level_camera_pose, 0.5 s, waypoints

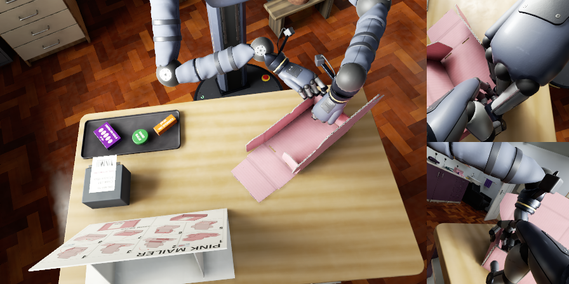R 233 879 595, 46 87 -19, 61 -47 -64, 29, tips 16 17 107, 16 77 108, 6 44 74, -10 40 66, -21 39 59. L 277 913 555, 40 83 39, 70 -55 45, 4, tips 18 -33 107, 19 -59 108, 7 -45 63, -10 -43 56, -22 -41 51. Camera 943, -9 89 44, 99 10 0
R558720399546587481561453436029t500500500i500500500m500500500r500500500l500500500 L569728389540583539570445545004t500500500i500500500m500500500r500500500l500500500

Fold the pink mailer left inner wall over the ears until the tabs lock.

R558724398546587481561453436029m500501499 L569729389540582540570444544000t500484486i503517492l501500501
